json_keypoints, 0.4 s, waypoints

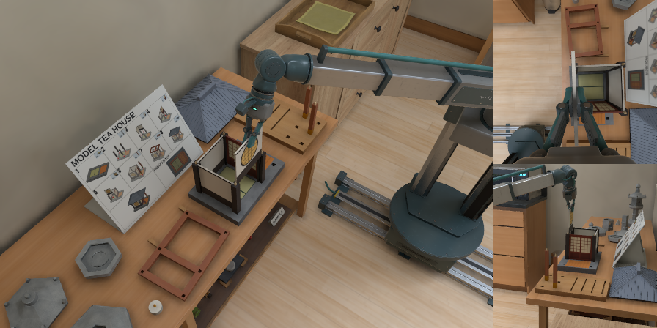R 716 -614 303, 44 0 -90, 1 -100 0, 4. Base. Camera 1373 -176 1182, -52 -35 -78, -56 83 0
{"arm": {"points": [662.8, -614.5, 411.0, 715.8, -602.0, 303.4, 716.0, -625.9, 303.4]}, "base": [0.0, 0.0, 0.000]}

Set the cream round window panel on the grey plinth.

{"arm": {"points": [662.9, -614.5, 331.5, 715.9, -604.1, 223.9, 716.1, -624.1, 223.8]}}
